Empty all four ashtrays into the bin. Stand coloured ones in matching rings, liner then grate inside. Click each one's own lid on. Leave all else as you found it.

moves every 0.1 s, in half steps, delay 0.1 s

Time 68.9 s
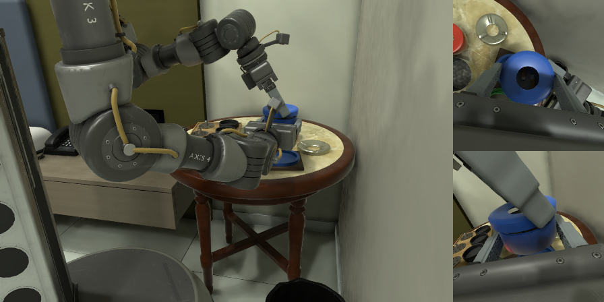C523 R535570455538500592592500462079e464541356 L535559452550587502503500400086e440536480

R503502469497502507500 L505486528500494500500
R508504442494504513500 L508494552500490500500
R509510421493506516500 L513498574500486500500
R512520405493508521500 L517506591500482500500
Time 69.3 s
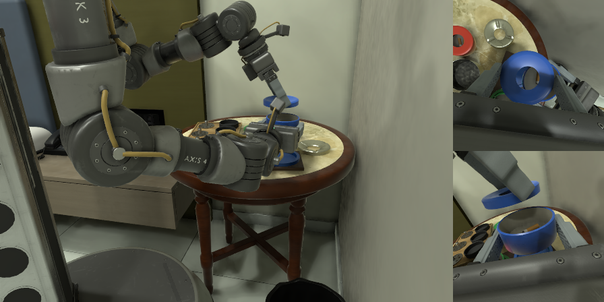C523 R537570447540506591591505460079e460541349 L537557460549587504508500400086e440536480

R513530401492510523500e477496448 L516516597500480500500
R514544399491510525500e483496453 L516524601500480500500
R513556407491510525500 L516532601500480500500
R511570415491512525500 L517536599502480501500
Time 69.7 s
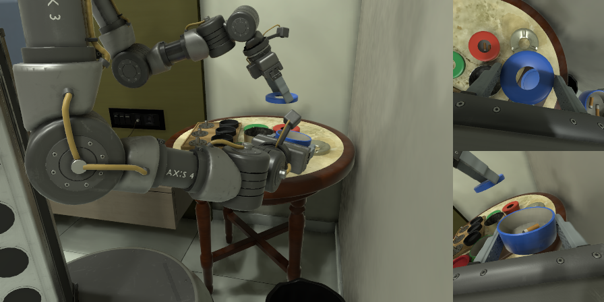C523 R539578426544518588586518453079e457540338 L540561480548587510522499402086e440535484

R509580425491512525500 L516536597503480499500
R508590438493514525500 L516538597501480498500e509486550
R508598451493514525500 L516538597500480500500e513484550
R505604463491514525500 L516538597500482500500e517482540
